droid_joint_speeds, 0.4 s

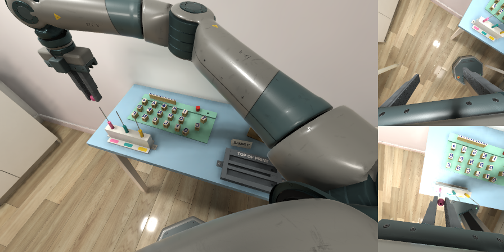R joints 95 -6 -83 67 -88 98 -74, 626 145 257, 0 -1 -100, -55 -83 1, 20. L joints 118 76 -85 117 -68 115 -134, 424 459 389, 0 0 -100, 0 -100 0, 128. Torso joints 824. Base. Camera 125 -20 633, 56 -21 -80, -35 -94 0

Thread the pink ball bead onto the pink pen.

[-0.01, -0.01, 0.00, -0.01, 0.00, -0.01, -0.01, 0.88, 0.00, 0.01, 0.00, 0.00, 0.00, 0.00, -0.01, 0.00, 0.000, 0.000, 0.000, 0.000]
